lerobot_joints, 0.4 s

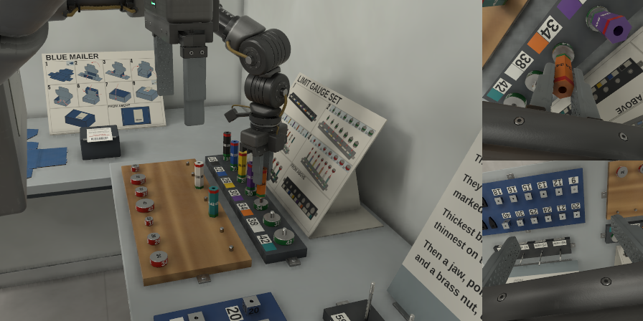R joints 134 27 -89 143 -68 39 -146, 311 -155 386, 0 0 -100, 0 100 0, 110. L joints 94 13 -120 76 -63 10 88, 593 166 85, 0 0 -100, 91 42 0, 20. Torso joints 843. Base. Camera 172 -652 540, 37 83 -41, 92 -40 3
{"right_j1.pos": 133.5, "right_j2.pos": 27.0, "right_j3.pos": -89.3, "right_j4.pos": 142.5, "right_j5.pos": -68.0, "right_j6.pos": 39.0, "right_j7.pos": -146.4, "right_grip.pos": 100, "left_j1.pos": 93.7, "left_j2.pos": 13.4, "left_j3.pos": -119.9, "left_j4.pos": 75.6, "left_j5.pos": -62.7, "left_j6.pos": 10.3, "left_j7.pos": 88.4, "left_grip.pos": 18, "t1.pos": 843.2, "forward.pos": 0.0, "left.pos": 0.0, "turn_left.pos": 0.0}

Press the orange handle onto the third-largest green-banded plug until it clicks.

{"right_j1.pos": 133.5, "right_j2.pos": 27.0, "right_j3.pos": -89.3, "right_j4.pos": 142.5, "right_j5.pos": -68.0, "right_j6.pos": 39.0, "right_j7.pos": -146.3, "right_grip.pos": 100, "left_j1.pos": 91.9, "left_j2.pos": 13.0, "left_j3.pos": -120.3, "left_j4.pos": 74.1, "left_j5.pos": -61.7, "left_j6.pos": 9.5, "left_j7.pos": 87.7, "left_grip.pos": 0, "t1.pos": 843.2, "forward.pos": 0.0, "left.pos": 0.0, "turn_left.pos": 0.0}
